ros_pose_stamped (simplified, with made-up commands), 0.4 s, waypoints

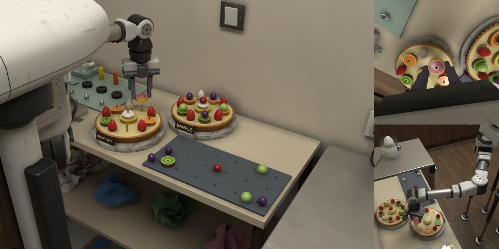R 816 221 109, 0 0 -100, 76 -65 0, 40. Base. Camera -147 -550 729, 73 45 -51, 54 -84 3
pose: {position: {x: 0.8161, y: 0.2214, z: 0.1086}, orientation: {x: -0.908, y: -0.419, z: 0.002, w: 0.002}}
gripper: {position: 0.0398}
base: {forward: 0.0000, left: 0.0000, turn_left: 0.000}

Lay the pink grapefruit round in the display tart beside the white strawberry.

pose: {position: {x: 0.8164, y: 0.2186, z: 0.0803}, orientation: {x: -0.908, y: -0.419, z: 0.002, w: 0.002}}
gripper: {position: 0.0285}
base: {forward: 0.0001, left: 0.0002, turn_left: 0.000}
